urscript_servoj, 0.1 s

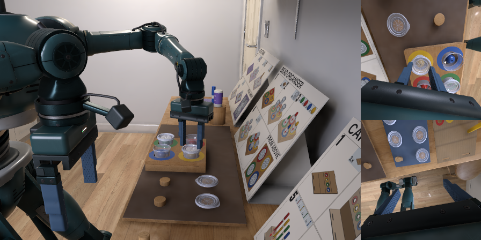R joints 112 85 -100 131 -82 97 -134, 315 -334 979, 1 1 -100, 0 -100 -1, 110. L joints 94 29 -104 95 -86 78 134, 469 100 882, -1 -1 -100, -93 36 1, 42. Torso joints 359. Base. Camera 499 -728 1240, -7 94 -33, 100 7 0
servoj([1.9467, 1.4887, -1.7531, 2.2903, -1.4229, 1.6846, -2.3330]) # right
rq_move(0) # right
servoj([1.6485, 0.5003, -1.8113, 1.6571, -1.5089, 1.3602, 2.3432]) # left
rq_move(159) # left
set_torso([0.359])
set_base([0.000, 0.000, 0.0000])

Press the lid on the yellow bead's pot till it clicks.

servoj([1.6450, 0.4997, -1.8131, 1.6561, -1.5120, 1.3569, 2.3434]) # left
